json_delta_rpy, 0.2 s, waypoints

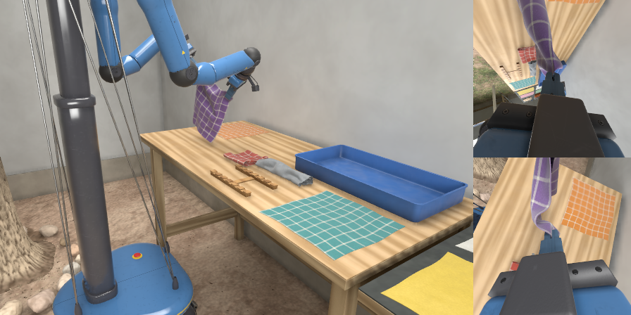R 507 -8 240, -6 64 -76, 86 42 29, 2. L 436 148 337, 43 -54 -72, 88 6 48, 2. Base. Camera -301 -1316 478, 52 79 -32, 84 -54 1

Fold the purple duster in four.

{"right": {"position": {"x": 6.2, "y": 1.3, "z": 7.9}, "rotation": {"roll": -2.7, "pitch": -3.6, "yaw": 0.1}, "grip": 0.00}, "left": {"position": {"x": -3.9, "y": 5.8, "z": -1.4}, "rotation": {"roll": -1.6, "pitch": 1.3, "yaw": 4.9}, "grip": 0.00}}
